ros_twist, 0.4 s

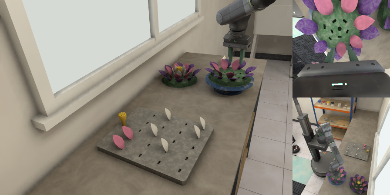R 459 -515 128, -3 -10 -99, 97 -22 0, 41. Base. Camera 302 566 547, 46 -73 -50, -87 -49 -8

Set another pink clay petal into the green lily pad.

twist: {linear: {x: 0.081, y: 0.191, z: 0.083}, angular: {x: 0.02, y: 0.00, z: 0.47}}
gripper: {position: 0.041}
cmd_vel: {linear: {x: 0.000, y: 0.000}, angular: {z: 0.000}}
